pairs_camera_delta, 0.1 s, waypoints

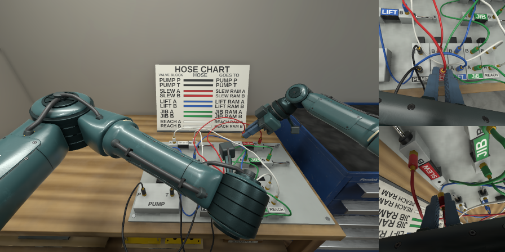R 216 28 619, -57 57 59, -27 55 -79, 11. L 91 168 398, 15 34 93, 97 15 -21, 11. Base. Head 0 34. Camera 1344, 0 -83 -56

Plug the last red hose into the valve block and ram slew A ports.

R: position x=-7 y=+14 z=+14 rotation rx=+0.0 ry=+0.1 rz=-0.2 grip=-11 | L: position x=+1 y=+13 z=+21 rotation rx=+0.0 ry=+0.1 rz=+0.2 grip=-11 | base forward=+0 left=+0 turn_left=+0.0 | head pan=-0.5 tilt=+0.2
